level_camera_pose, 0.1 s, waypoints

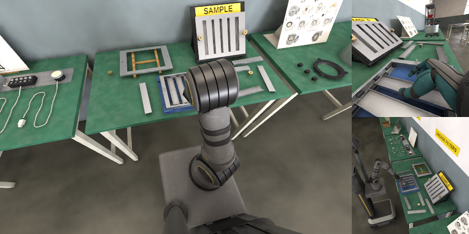R 138 560 543, -17 64 75, 98 2 21, 23, tips 13 14 105, 13 64 105, 6 36 56. Base. Camera 601, 0 86 50, 100 0 0
R534640386483564575598502521023t500500500i500500500m500500500 B500500500

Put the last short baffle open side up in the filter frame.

R536635386488565575599502514024t499500500m500500506 B500499500
